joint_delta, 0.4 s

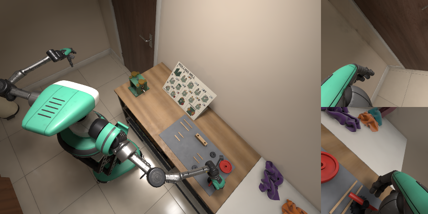R joints 124 108 -119 59 49 -67 65, 174 -869 81, 0 0 -100, -23 -97 0, 31, tips 15 24 125, 24 70 126, 6 70 125, -10 40 66, -21 39 60. L joints 77 116 -62 131 65 -62 55, 384 485 258, 18 11 -98, -85 -48 -21, 96, tips 15 12 123, 21 -106 124, 4 -106 125, -13 -107 122, -28 -104 102. Torso joints 309. Base. Camera -76 -492 1187, 43 17 -88, 50 -87 7

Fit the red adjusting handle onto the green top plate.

R499488431479530551530501t500500500i500500500m500500500r500500500l500500500
